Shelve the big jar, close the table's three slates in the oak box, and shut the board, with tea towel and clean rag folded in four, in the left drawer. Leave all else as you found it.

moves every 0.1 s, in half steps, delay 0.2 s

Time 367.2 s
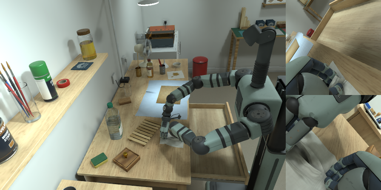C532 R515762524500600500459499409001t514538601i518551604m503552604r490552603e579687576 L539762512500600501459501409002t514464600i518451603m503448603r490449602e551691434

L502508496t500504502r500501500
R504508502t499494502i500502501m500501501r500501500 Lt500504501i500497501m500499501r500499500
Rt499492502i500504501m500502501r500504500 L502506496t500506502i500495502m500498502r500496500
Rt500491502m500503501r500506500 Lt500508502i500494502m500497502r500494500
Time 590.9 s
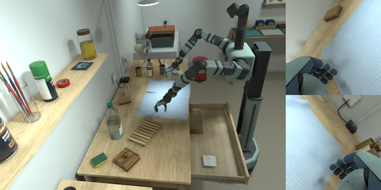C532 R542753719498600500402498522051t512508604i518571606m503571605r490572602e614651724 L511753589500600500597500477052t512493604i518429605m503428605r490428602e578651562

R504530500 L504530497
R504522500500498500500 L503520499
R503510499 L503510499
R503502499
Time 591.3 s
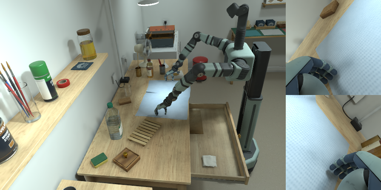C532 R543760719499600500402499521051t512508604i518571606m503571605r490572602e612656723 L511759588499600500597501477052t512493604i518429605m503428605r490428602e577656562

hold
hold
R503502499 L503502499
R502506501 L500506500
R502508501 L500510500
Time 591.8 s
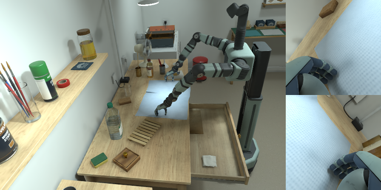C532 R543760719499600500402499520051t512508604i518571606m503571605r490572602e612656723 L511760588499600500597501477052t512493604i518429605m503428605r490428602e577657562

R501508498 L502508501
R501506498 L504508500
R501508498 L504510500500500500500
hold
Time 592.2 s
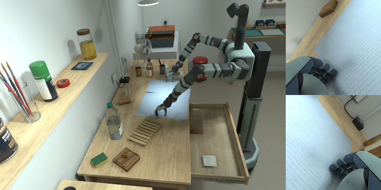C532 R543762719499600500402499521051t512507604i518571606m503571605r490572602e611658723 L511761588499600500597502477051t512493604i518429605m503429605r490428602e577658563

R503508499 Lt501500500
hold
Rt502501501
Rt501502501r500498500 Lt501497500i500502500m501500500r500504500
Rt501508500i500497500m500498500r500494500 L505508498t501490500i500505500m500502500r500507500
Rt502516499i500493500m500496500 Lt502484499i500509500m500504500
